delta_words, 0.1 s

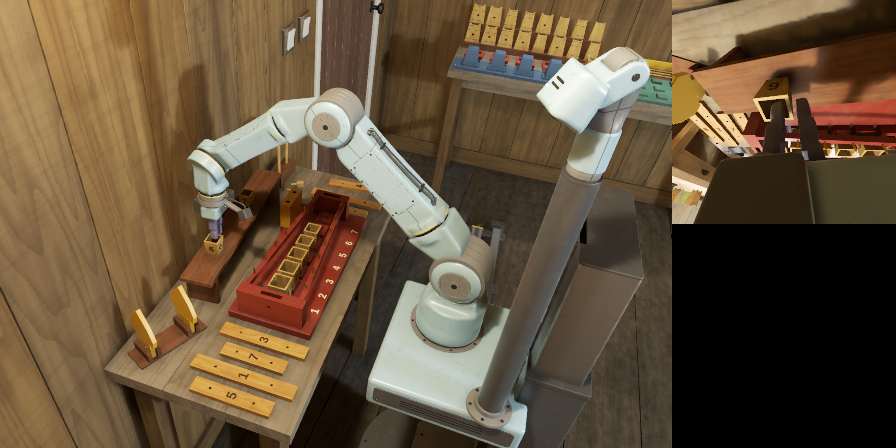R -253 838 1005, -2 100 -9, 25 10 96, 13. Base. Camera 979, 3 62 78, 100 -5 0

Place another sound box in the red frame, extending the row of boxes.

R right 2 down 12 away 2 tipaway 0 B500500500
